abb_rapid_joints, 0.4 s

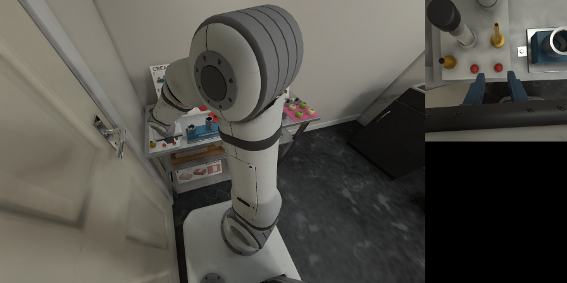R joints -33 10 127 -30 24 -126, 480 217 76, 42 3 -91, 8 -100 0, 36. Torso joints 326. Camera -2 132 593, 62 -15 -77, -24 -97 0
MoveAbsJ [-32.8,10.3,126.6,-29.8,24.0,-126.3], vmax, fine, tool0;
g_MoveTo 36.0;
Set_torso [326.3];

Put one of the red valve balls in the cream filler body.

MoveAbsJ [-31.8,13.0,126.6,-32.4,21.5,-124.2], vmax, fine, tool0;
